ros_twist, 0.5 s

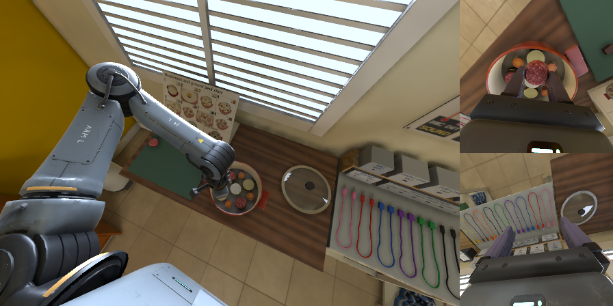R 413 -491 1196, 0 0 -100, 0 100 0, 94. L 321 134 911, 0 0 -100, 69 72 0, 47. Base. Head 29 64. Camera 214 29 1556, 38 21 -90, 48 -88 0

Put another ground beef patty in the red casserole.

right_twist: {linear: {x: 0.000, y: 0.000, z: 0.000}, angular: {x: 0.00, y: 0.00, z: 0.00}}
right_gripper: {position: 0.094}
left_twist: {linear: {x: -0.003, y: -0.008, z: -0.017}, angular: {x: 0.01, y: 0.00, z: 0.06}}
left_gripper: {position: 0.042}
cmd_vel: {linear: {x: 0.000, y: 0.000}, angular: {z: 0.000}}
head: {pan: 0.00, tilt: 0.00}
